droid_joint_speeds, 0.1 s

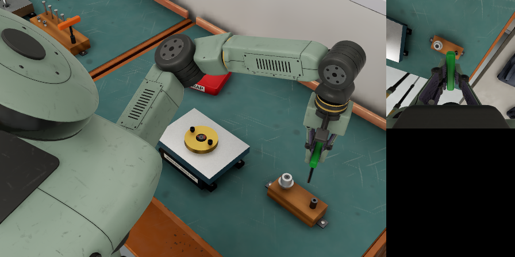R joints -7 110 70 94 68 107 78, 573 -331 218, 0 1 -100, 15 -99 -1, 14. Torso joints 575. Base. Camera -151 -450 1006, 60 36 -72, 51 -86 -1

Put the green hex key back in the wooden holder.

[0.20, -0.16, 0.08, -0.05, 0.15, -0.03, 0.93, 1.00, 0.002, 0.000, 0.000, 0.00]
